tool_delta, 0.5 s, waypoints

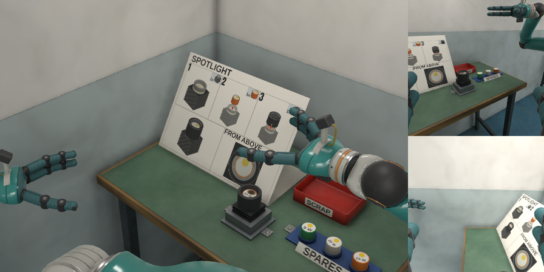R 124 535 814, -68 7 73, 72 -8 69, 126, tips 0 -75 146, 12 74 147, -12 74 147. L -277 660 833, 98 7 21, 21 4 -98, 126, tips 0 75 145, 12 -74 147, -12 -74 147. Base. Camera 911, 0 55 83, 100 0 0

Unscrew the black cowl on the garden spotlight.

R497511512500495507484t500512500i500488500m500488500 L501503500500500500500 B501500503
